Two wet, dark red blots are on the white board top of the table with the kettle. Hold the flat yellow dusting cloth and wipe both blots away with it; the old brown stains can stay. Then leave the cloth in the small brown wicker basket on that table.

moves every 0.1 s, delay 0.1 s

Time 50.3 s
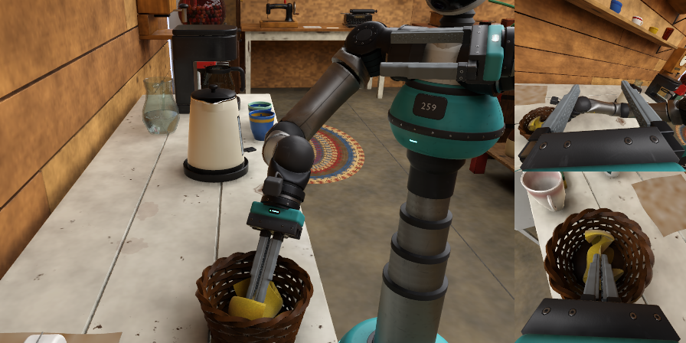C523 R497613391473574439408500540002e513586493 L544526420409507541536463586080e620586402

hold
hold
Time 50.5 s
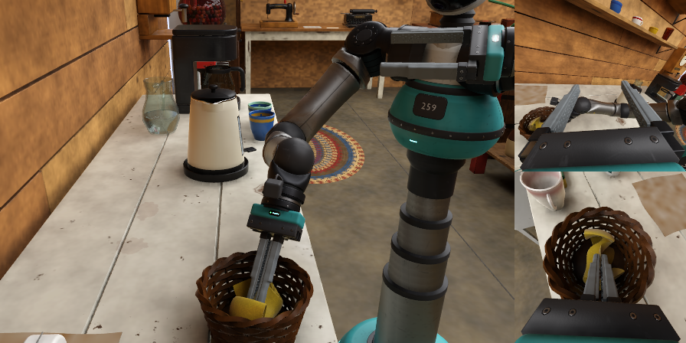C523 R497614391473574439408500540002e513587493 L544526420409507541536463586080e620586402

R500500500
hold
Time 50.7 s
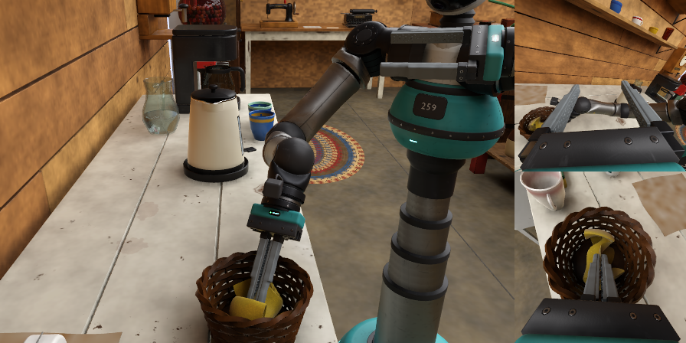C523 R497614391473574439408500540002e513587493 L544526420409507541536463586080e620586402

hold
R500500500500500500538
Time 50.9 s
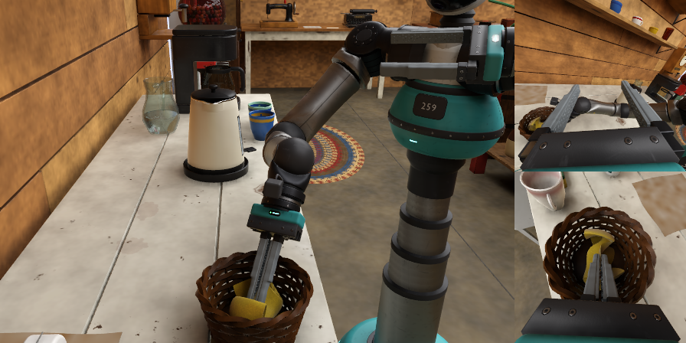C523 R497614391473574439408500540002e513587493 L544526420409507541536463586080e620586402

hold
hold
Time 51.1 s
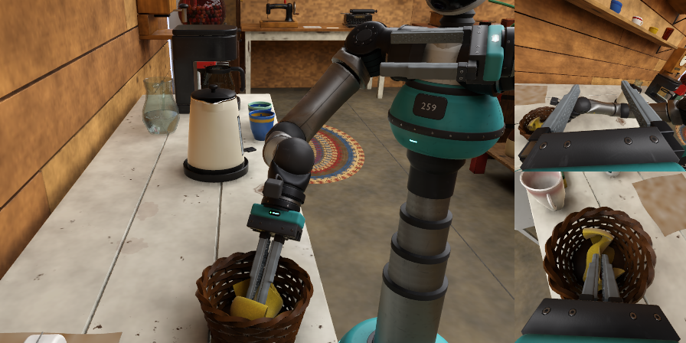C523 R497614391473574439408500540010e513587493 L544526420409507541536463586080e620586402

hold
hold
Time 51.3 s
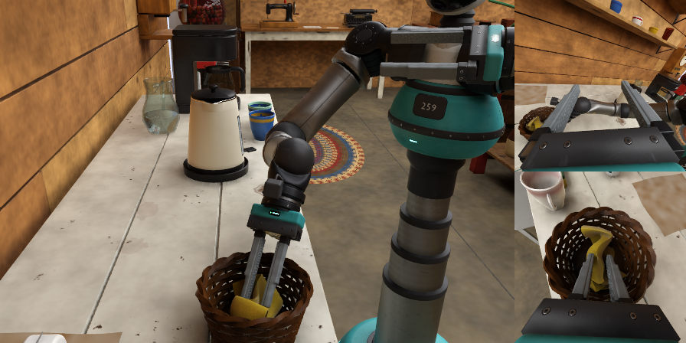C523 R497614391473574439408500540028e513587493 L544526420409507541536463586080e620586402

hold
hold
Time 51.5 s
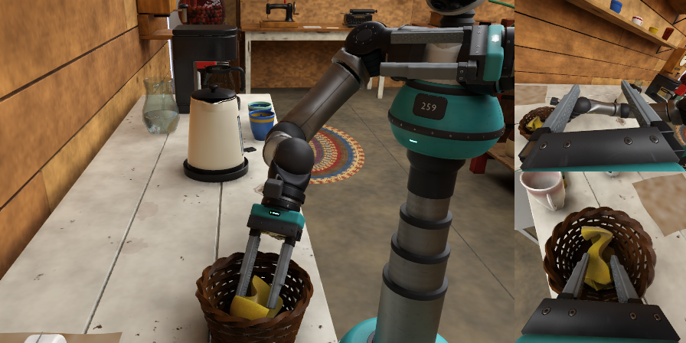C523 R497614391473574439408500540040e513587493 L544526420409507541536463586080e620586402

hold
R500497501500500500506
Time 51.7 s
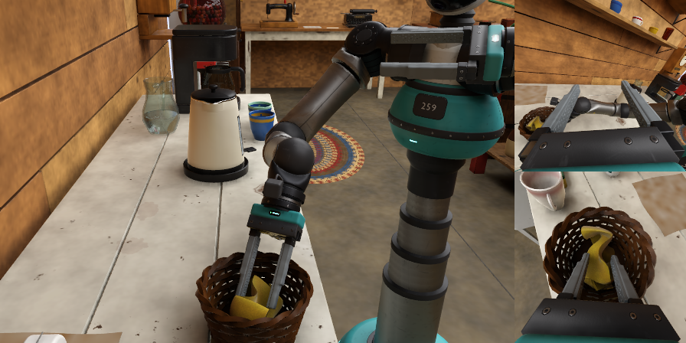C523 R497614391473574439408500540040e513587493 L544526420409507541536463586080e620586402

R501490503
R502481505500500500519
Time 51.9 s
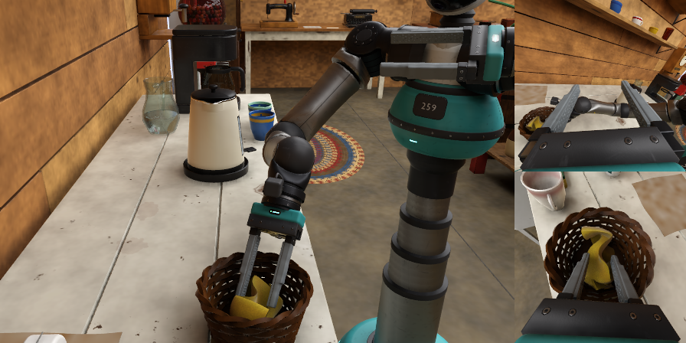C523 R497613391473574439408500540040e513586493 L544526420409507541536463586080e620586402

R503471507
R504463509500500500530
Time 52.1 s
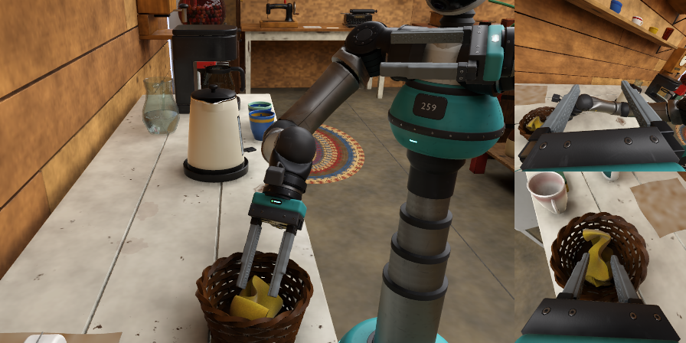C523 R497607392473574439408500540040e512586493 L544526420409507541536463586080e620586402

R505459511
R505458513500500500532e493488496
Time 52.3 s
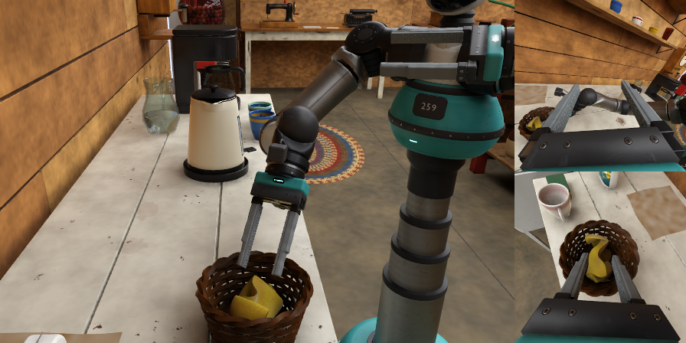C523 R499599395473574438408500540049e510583493 L544526420409507541536463586080e620586402

R505460513
R505465511500500499517
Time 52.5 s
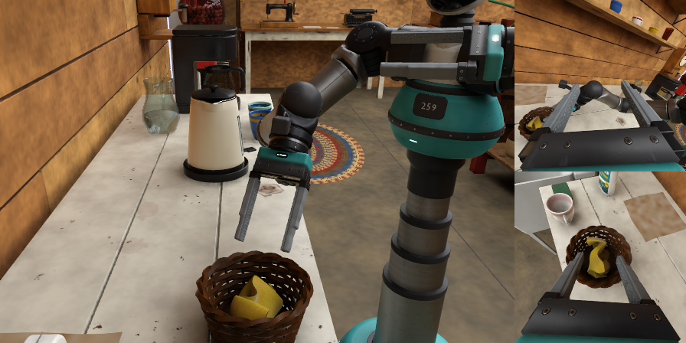C523 R500589398473574438408500540067e509581493 L544526420409507541536463586080e620586402

R503475508
R502485505
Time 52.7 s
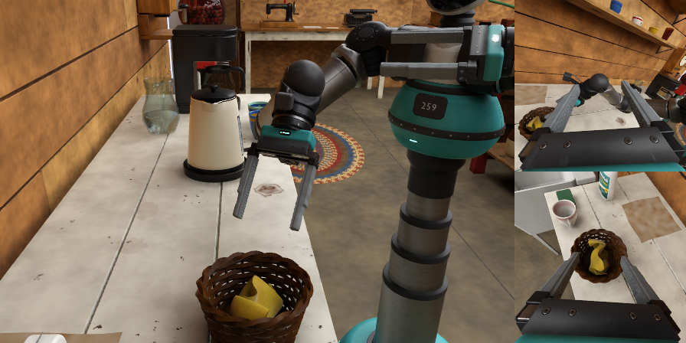C523 R501582400473574438408500540080e507578492 L544526420409507541536463586080e620586402

R501494502
hold
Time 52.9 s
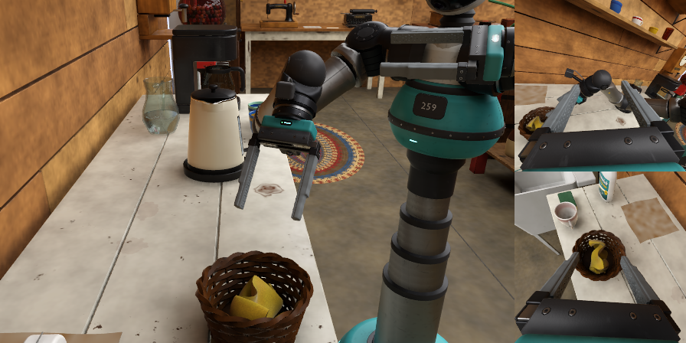C523 R501580401474574438408500540080e506576491 L544526420409507541536463586080e620586402

hold
hold
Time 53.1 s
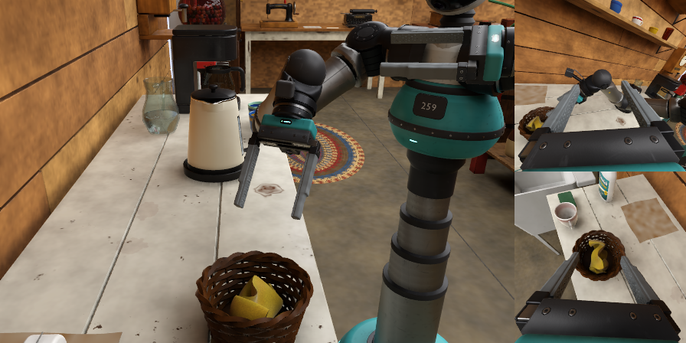C523 R501580401474574438408500540080e506576491 L544526420409507541536463586080e620586402

hold
hold
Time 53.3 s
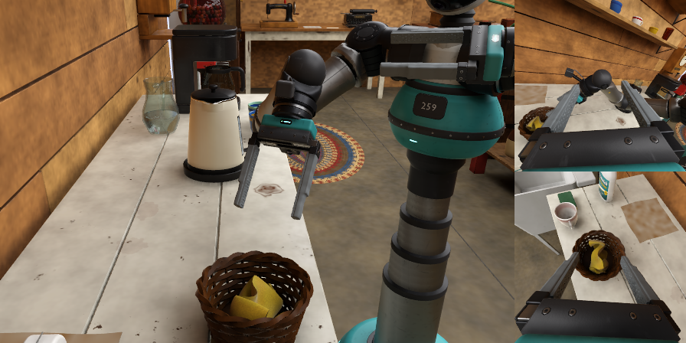C523 R501580401474574438408500540080e506576491 L544526420409507541536463586080e620586402

hold
hold
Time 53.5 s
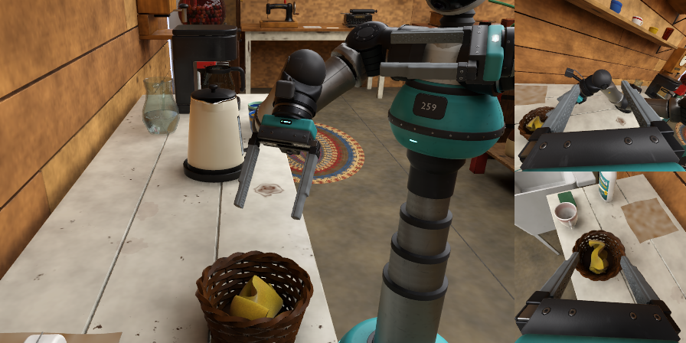C523 R501580401474574438408500540080e506576491 L544526420409507541536463586080e620586402

hold
hold
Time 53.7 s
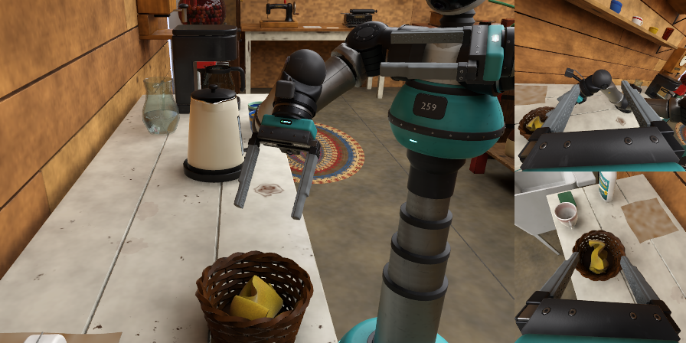C523 R501580401474574438408500540080e506576491 L544526420409507541536463586080e620586402

hold
hold
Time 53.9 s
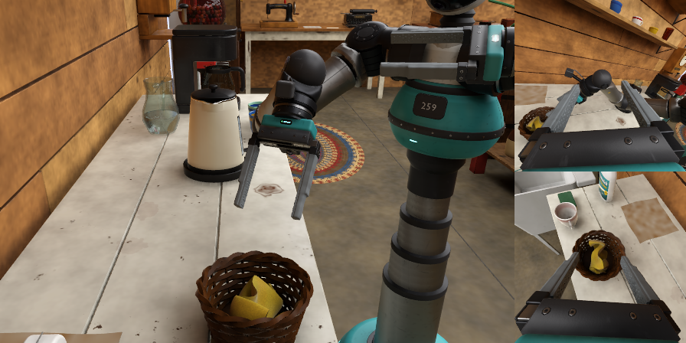C523 R501580401474574438408500540080e506576491 L544526420409507541536463586080e620586402

hold
hold
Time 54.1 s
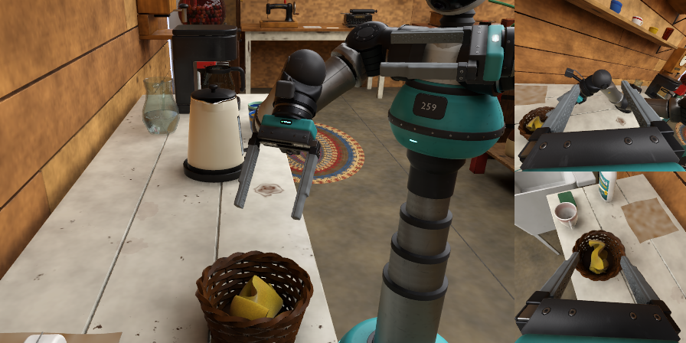C523 R501580401474574438408500540080e506576491 L544526420409507541536463586080e620586402

hold
hold
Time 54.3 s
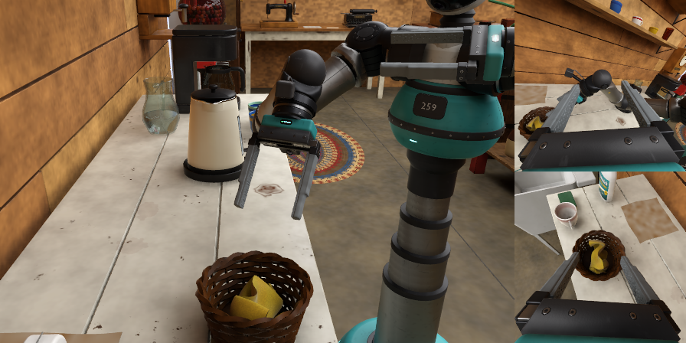C523 R501580401474574438408500540080e506576491 L544526420409507541536463586080e620586402

done
